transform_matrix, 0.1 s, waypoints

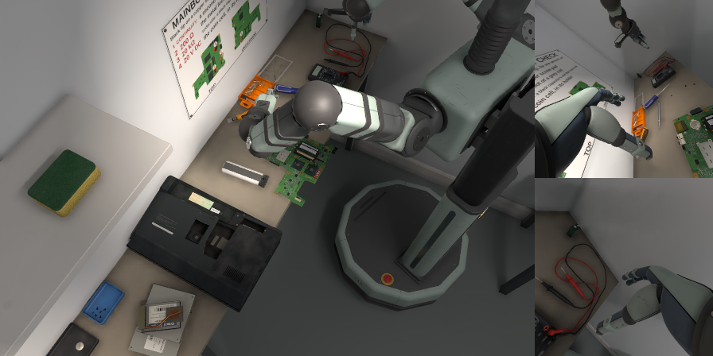R 487 -122 921, -7 -2 -100, 38 -92 -1, 81, tips 12 -7 104, 20 86 105, 5 86 106, -8 34 56. L 409 325 953, 21 -27 -94, -57 75 -34, 81, tips 12 10 103, 20 -89 104, 6 -89 105, -8 -34 55. Base. Camera -184 821 1971, 38 -30 -87, -67 -74 -4
right matrix: 0.921 0.383 -0.069 0.487 0.382 -0.924 -0.023 -0.122 -0.072 -0.005 -0.997 0.921; gripper: 0.081; thumb: 0.012 -0.007 0.104; index: 0.020 0.086 0.105; middle: 0.005 0.086 0.106; ring: -0.008 0.034 0.056
left matrix: -0.794 -0.572 0.206 0.409 -0.608 0.745 -0.274 0.325 0.004 -0.343 -0.939 0.953; gripper: 0.081; thumb: 0.012 0.010 0.103; index: 0.020 -0.089 0.104; middle: 0.006 -0.089 0.105; ring: -0.008 -0.034 0.055
base: 0.000 0.000 0.000

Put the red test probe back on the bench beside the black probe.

right matrix: 0.920 0.387 -0.071 0.479 0.386 -0.922 -0.024 -0.120 -0.075 -0.005 -0.997 0.930; thumb: 0.012 -0.010 0.104; index: 0.020 0.089 0.104; middle: 0.005 0.089 0.106
left matrix: -0.796 -0.571 0.201 0.409 -0.606 0.749 -0.268 0.325 0.003 -0.335 -0.942 0.953; thumb: 0.013 0.010 0.103; index: 0.020 -0.088 0.104; middle: 0.005 -0.089 0.105; ring: -0.008 -0.034 0.056
